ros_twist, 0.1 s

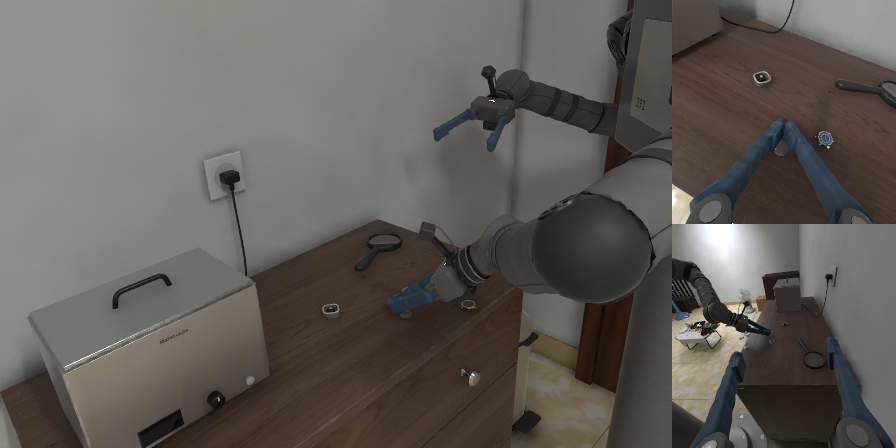R 372 -306 228, 56 78 -28, 82 -57 6, 124. L 523 69 19, 73 -28 -63, -36 -93 0, 0. Camera 484 880 553, 16 -90 -41, -99 -14 -8

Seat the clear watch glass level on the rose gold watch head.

right_twist: {linear: {x: 0.000, y: 0.000, z: 0.000}, angular: {x: 0.00, y: 0.00, z: 0.00}}
right_gripper: {position: 0.124}
left_twist: {linear: {x: -0.097, y: 0.040, z: 0.004}, angular: {x: -0.03, y: -0.11, z: 0.00}}
left_gripper: {position: 0.000}
